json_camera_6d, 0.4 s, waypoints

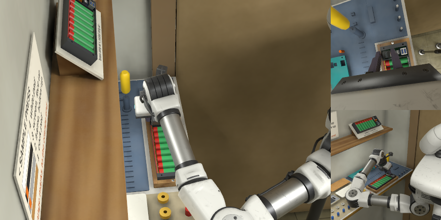R -28 18 1416, -6 29 95, 99 -8 9, 27. Camera 1021, 0 -73 -68
{"arm": {"position": [-0.028, 0.018, 1.416], "rotation": [-0.100, -0.952, 0.288, 0.993, -0.078, 0.088], "gripper": 0.027}}

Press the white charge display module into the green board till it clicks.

{"arm": {"position": [-0.028, 0.016, 1.414], "rotation": [-0.092, -0.954, 0.284, 0.994, -0.072, 0.079], "gripper": 0.034}}
